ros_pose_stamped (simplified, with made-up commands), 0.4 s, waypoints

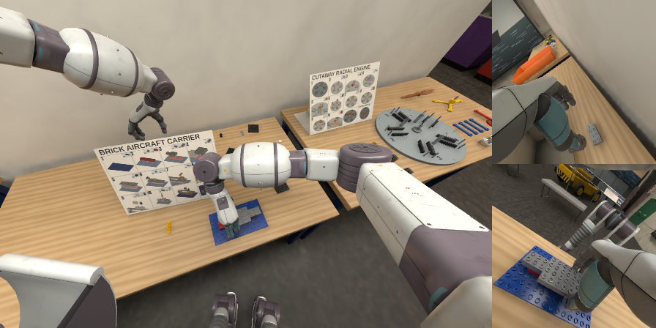R 358 96 46, 0 0 -100, -90 -44 0, 57, tips 22 19 153, 30 96 155, 6 97 154. L 669 500 173, 0 0 -100, 42 -91 0, 75, tips 21 -10 153, 30 -106 154, 5 -106 154. Base. Camera 148 7 734, 58 7 -81, 12 -99 0
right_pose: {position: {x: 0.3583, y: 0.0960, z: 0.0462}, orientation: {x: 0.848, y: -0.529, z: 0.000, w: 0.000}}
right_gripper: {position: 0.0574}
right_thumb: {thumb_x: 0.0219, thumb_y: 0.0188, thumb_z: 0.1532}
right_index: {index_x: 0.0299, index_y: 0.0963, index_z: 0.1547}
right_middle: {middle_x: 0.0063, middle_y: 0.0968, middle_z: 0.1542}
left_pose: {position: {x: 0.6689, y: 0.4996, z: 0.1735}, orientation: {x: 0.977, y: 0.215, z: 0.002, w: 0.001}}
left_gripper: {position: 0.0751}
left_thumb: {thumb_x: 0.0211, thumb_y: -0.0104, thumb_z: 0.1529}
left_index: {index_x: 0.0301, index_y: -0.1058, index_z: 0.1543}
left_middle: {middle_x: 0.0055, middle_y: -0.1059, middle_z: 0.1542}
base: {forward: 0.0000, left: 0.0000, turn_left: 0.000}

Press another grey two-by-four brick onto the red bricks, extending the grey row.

right_pose: {position: {x: 0.3593, y: 0.0962, z: 0.0412}, orientation: {x: 0.848, y: -0.530, z: 0.001, w: 0.000}}
right_gripper: {position: 0.0426}
right_thumb: {thumb_x: 0.0229, thumb_y: 0.0328, thumb_z: 0.1513}
right_index: {index_x: 0.0299, index_y: 0.0874, index_z: 0.1537}
right_middle: {middle_x: 0.0063, middle_y: 0.0918, middle_z: 0.1532}
left_pose: {position: {x: 0.6690, y: 0.5006, z: 0.1727}, orientation: {x: 0.977, y: 0.215, z: 0.000, w: 0.000}}
left_gripper: {position: 0.0753}
left_thumb: {thumb_x: 0.0211, thumb_y: -0.0101, thumb_z: 0.1529}
left_index: {index_x: 0.0301, index_y: -0.1054, index_z: 0.1543}
left_middle: {middle_x: 0.0055, middle_y: -0.1054, middle_z: 0.1543}
base: {forward: 0.0001, left: 0.0000, turn_left: 0.000}
